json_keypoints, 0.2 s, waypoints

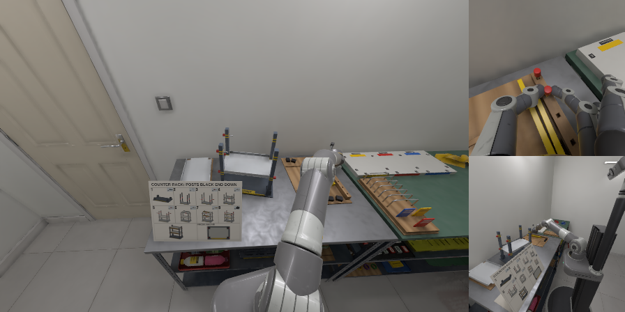R 723 -681 71, 61 -50 -61, -63 -77 0, 9, tips 0 -15 175, 30 107 171, 0 17 177, -30 107 171. Base. Camera 23 137 806, 75 -17 -64, -22 -97 0
{"arm": {"points": [649.5, -621.6, 144.4, 731.9, -670.4, 70.6, 713.6, -692.6, 70.6], "thumb": [0.0, -15.5, 175.1], "index": [30.3, 107.2, 170.5], "middle": [0.0, 16.6, 177.3], "ring": [-30.3, 106.6, 170.6]}, "base": [0.0, 0.0, 0.000]}

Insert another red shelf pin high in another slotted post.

{"arm": {"points": [649.1, -621.8, 166.0, 728.3, -673.9, 91.8, 715.6, -689.4, 91.9], "thumb": [0.0, 3.2, 166.0], "index": [30.3, 107.6, 170.2], "middle": [0.0, -15.3, 161.4], "ring": [-30.3, 99.6, 174.6]}}
